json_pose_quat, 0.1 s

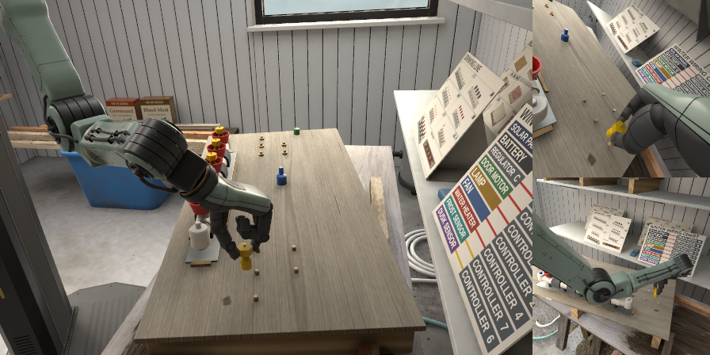R 477 -489 826, 1 -1 -100, 97 23 1, 8, tips 20 37 148, 21 75 150, 8 52 77, -14 50 69. Base. Camera 396 -1098 1264, 19 88 -44, 97 -24 -7
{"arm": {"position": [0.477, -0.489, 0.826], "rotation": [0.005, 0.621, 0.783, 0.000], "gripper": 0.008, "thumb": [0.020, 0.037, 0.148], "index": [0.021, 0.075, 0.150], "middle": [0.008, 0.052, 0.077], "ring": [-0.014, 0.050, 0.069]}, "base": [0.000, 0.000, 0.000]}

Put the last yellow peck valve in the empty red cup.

{"arm": {"position": [0.469, -0.460, 0.843], "rotation": [-0.001, 0.638, 0.770, 0.003], "gripper": 0.000, "thumb": [0.021, 0.049, 0.145], "index": [0.023, 0.064, 0.147], "middle": [0.008, 0.053, 0.076], "ring": [-0.014, 0.051, 0.068]}}
